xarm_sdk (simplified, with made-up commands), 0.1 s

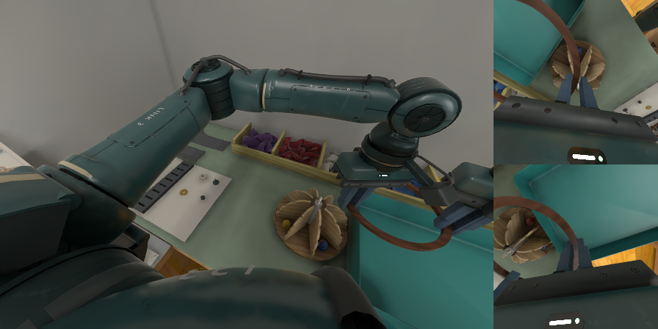R 409 -245 1027, 0 0 -100, -17 -98 0, 10. L 385 -72 1025, 0 0 -100, -45 89 0, 16. Base. Head 26 43. Camera 104 36 1325, 66 32 -68, 44 -90 0
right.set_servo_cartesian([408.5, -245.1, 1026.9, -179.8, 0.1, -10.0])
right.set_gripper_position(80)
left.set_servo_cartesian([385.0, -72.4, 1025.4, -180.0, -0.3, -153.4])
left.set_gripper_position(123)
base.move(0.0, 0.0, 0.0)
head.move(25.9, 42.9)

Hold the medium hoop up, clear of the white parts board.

right.set_servo_cartesian([408.7, -244.9, 1027.2, -179.7, 0.0, -10.0])
right.set_gripper_position(2)
left.set_servo_cartesian([385.0, -72.3, 1025.3, -179.9, -0.3, -153.4])
left.set_gripper_position(183)
head.move(25.8, 42.8)
